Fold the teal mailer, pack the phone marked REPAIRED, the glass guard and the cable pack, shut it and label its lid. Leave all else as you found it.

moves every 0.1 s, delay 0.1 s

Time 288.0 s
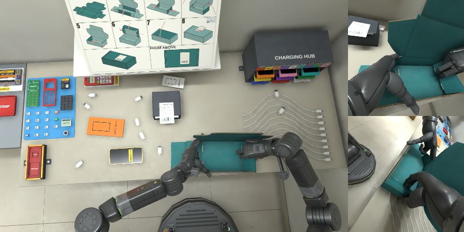C578 R582778270517598500402517500033t515530625i524578625m506578625r490541561l478540555e636751212 L536778268577564499513484402096t514530614i523363604m505373621r491467568l480466562e432738207

R499499499500500501500l501501498
R499501499500500504500t499513496r500501497l501501498
R500503499500500507500t498510497m500499500l500501498
R500505499500500509500t498507498i500501500m500501501r500501497
R500506499500500510500t498505499m500502501r500500499
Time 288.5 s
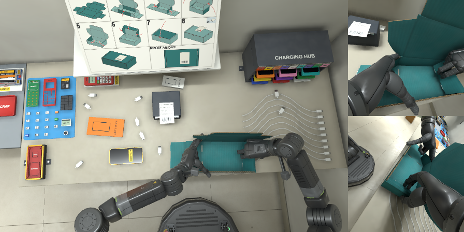C578 R583779270512599500401512500026t515533624i524575625m506574624r490542558l478542552e637752211 L536778268577564499513484402096t513531614i523363604m504373621r491467568l480466562e432738207

R500507499500500510500t499503500i500502500m500503501r500500501l501499501
R500507499501500508500t500502499i500502500r500499502l501499502
R500506499501500506500t501503499i500502500r500499503l501499503
R500507499500500504500t501503499m500501500r500499504l500499503
R500509499t501506499m500500499
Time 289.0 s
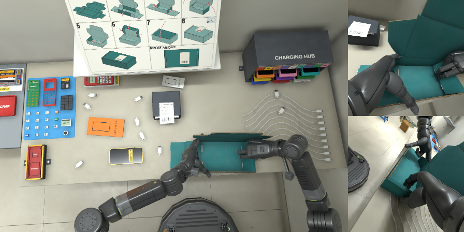C578 R582781270499600501400499500032t514530624i524578625m506578625r490542558l479541554e638755207 L536778268577564499513484402096t513531614i523363604m505373621r491467568l480466562e432738207

R500511499499500501500t502511497i500497499m500497499r500499503l500500501
R500513499t502515496i499495500m500495499r500500501l501501498
R501513499t502516495r500501500
Rr500501500
R500511498t502514497l500501498
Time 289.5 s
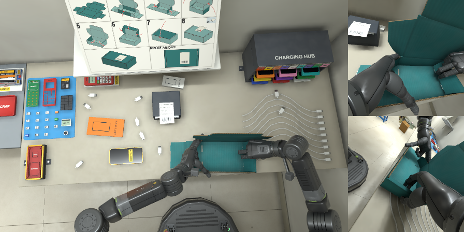C578 R582782270498600502400498500028t514531624i523574625m506574624r490543556l479541553e638756206 L536778268577564499513484402096t513531614i523363604m505373621r491467568l480466562e433738207

Rt502512497i500501500m500501500r499499500
Rt501511498
R500510498t501509498i501502500m500503501
Rt501508499i501502500r500499503l500499500
Rt501507499i500502500m500503501r500499504l501499501
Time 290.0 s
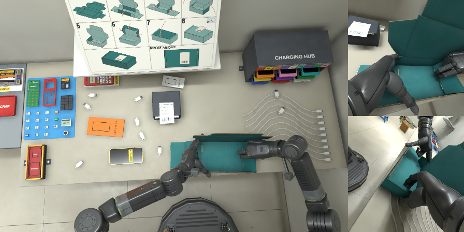C578 R582783270499600502400499499031t514529625i523576625m506575625r489543554l478542552e638756206 L536778268577564499513484402096t513531614i523363604m505373621r491467568l480466562e433738207

Rr500498505l501499502
Rt501507498i500501500r500498506l501499503
hold
Rt501508498r500499507l501499502
Rt501511498i500499500m500498500r500499506l501500501
